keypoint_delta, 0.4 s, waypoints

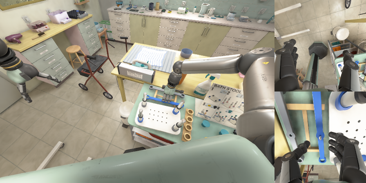R 242 668 436, 0 100 0, -28 0 -96, 53, tips 0 -39 145, 23 31 147, 0 32 147, -23 31 147. L -497 397 312, 0 100 -1, 64 1 77, 126, tips 0 76 145, 23 -74 147, 0 -74 147, -23 -74 147. Base. Camera 763, 0 80 59, 100 0 0

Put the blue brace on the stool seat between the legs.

R498517499495501482506501518t500516498i500493499m500493499r500493499 L500500500 B500500500
